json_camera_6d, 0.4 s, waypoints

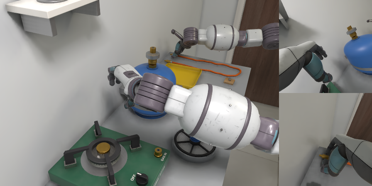R 229 -245 1627, -41 63 66, 45 -49 74, 14, tips 24 34 133, 26 82 135, 8 54 93. L -61 -2 856, -29 46 84, 44 84 -31, 75, tips 22 -10 153, 34 -106 155, 9 -105 155. Base. Camera 700, 1 -83 -55
{"right": {"position": [0.229, -0.245, 1.627], "rotation": [-0.794, -0.602, 0.078, 0.448, -0.495, 0.745], "gripper": 0.014, "thumb": [0.024, 0.034, 0.133], "index": [0.026, 0.082, 0.135], "middle": [0.008, 0.054, 0.093]}, "left": {"position": [-0.061, -0.002, 0.856], "rotation": [0.849, -0.286, 0.444, 0.444, 0.842, -0.307], "gripper": 0.075, "thumb": [0.022, -0.010, 0.153], "index": [0.034, -0.106, 0.155], "middle": [0.009, -0.105, 0.155]}, "base": [0.000, 0.000, 0.000]}

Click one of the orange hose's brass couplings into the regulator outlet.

{"right": {"position": [0.229, -0.239, 1.631], "rotation": [-0.793, -0.605, 0.075, 0.448, -0.495, 0.744], "gripper": 0.014, "thumb": [0.024, 0.033, 0.133], "index": [0.026, 0.083, 0.135], "middle": [0.008, 0.054, 0.093]}, "left": {"position": [-0.061, -0.003, 0.855], "rotation": [0.849, -0.286, 0.444, 0.444, 0.842, -0.306], "gripper": 0.075, "thumb": [0.022, -0.010, 0.153], "index": [0.034, -0.105, 0.155], "middle": [0.008, -0.106, 0.155]}, "base": [0.000, 0.000, 0.000]}
